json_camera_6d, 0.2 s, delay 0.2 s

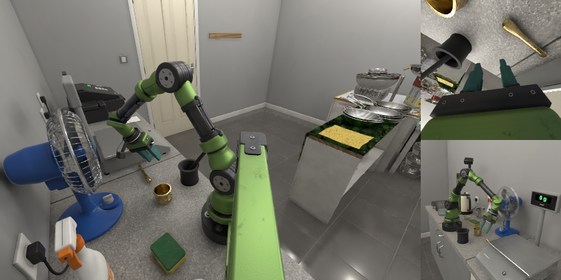R -246 76 786, 39 66 64, -91 19 36, 39. Camera 1441, 0 -86 -50
{"arm": {"position": [-0.246, 0.076, 0.786], "rotation": [-0.117, 0.730, -0.673, -0.912, 0.188, 0.363], "gripper": 0.039}}

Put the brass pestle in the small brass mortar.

{"arm": {"position": [-0.284, 0.081, 0.800], "rotation": [0.251, 0.703, -0.666, -0.966, 0.224, -0.128], "gripper": 0.039}}
